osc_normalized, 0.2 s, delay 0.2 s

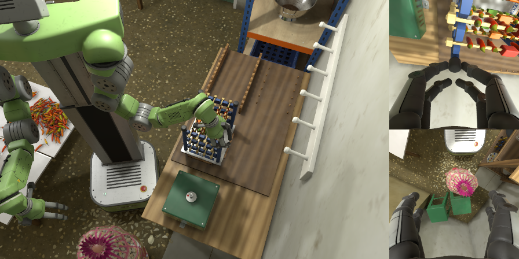R 439 -126 258, 0 0 -100, 0 100 0, 126, tips 18 -74 147, 18 74 147, -18 74 147, -18 -74 147. L 237 591 265, 17 39 -91, -92 39 0, 20, tips 18 19 147, 18 -17 147, -18 -11 145, -18 11 145. Base. Camera 731 400 1373, -45 6 -89, 14 99 -1

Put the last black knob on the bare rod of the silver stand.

[0.000, 0.000, 0.000, 0.000, 0.000, 0.000, -1.00, 0.000, 0.000, 0.000, 0.000, 0.000, 0.000, 0.000, 0.000, 0.000, 0.000, 0.000, 0.000, -0.001, -0.001, 0.055, 0.000, 0.000, 0.000, 0.56, 0.000, 0.019, 0.000, 0.000, -0.022, 0.001, 0.000, -0.021, 0.003, 0.000, 0.024, 0.003, 0.000, 0.000, 0.000]
